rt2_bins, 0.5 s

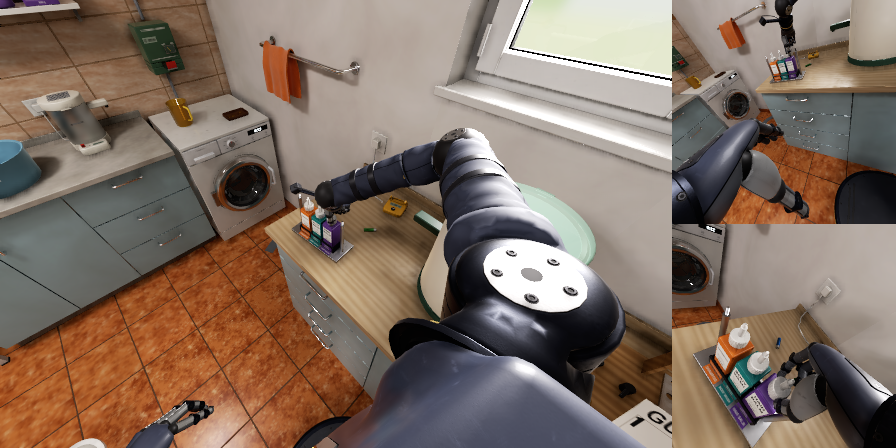R 555 -467 155, 7 3 -100, 47 -88 0, 15, tips 9 25 125, 21 65 125, 7 44 69, -10 41 63, -21 40 56. L 303 120 146, -18 -29 -94, -66 74 -10, 96, tips 15 12 123, 21 -106 124, 4 -106 125, -13 -107 122, -28 -104 102. Base. Head -44 47. Camera 108 -56 776, 49 -47 -73, -69 -72 0

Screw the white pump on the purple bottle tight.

0 128 128 128 128 128 128 198 126 113 130 124 144 132 128 128 128 128 128 128 128 128 128 128 128 128 128 128 128 0 128 128 128 128 128 128 128 128 128 128 128 128 128 128 128 128 128 128 128 128
